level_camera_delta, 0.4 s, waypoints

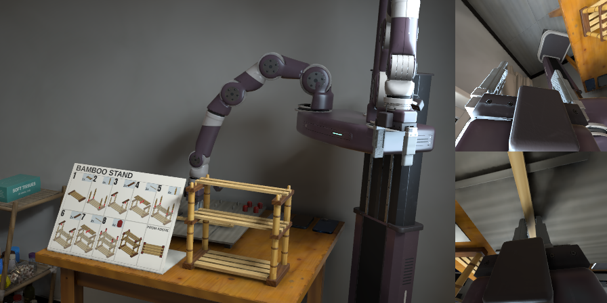R -90 647 1982, -3 100 -6, 30 7 95, 21. L 431 269 1395, 0 100 -1, -45 1 89, 94. Base. Camera 695, 1 19 98, 100 -5 0

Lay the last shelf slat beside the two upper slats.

R500487500500500500479 L500500500500500500500 B500500500
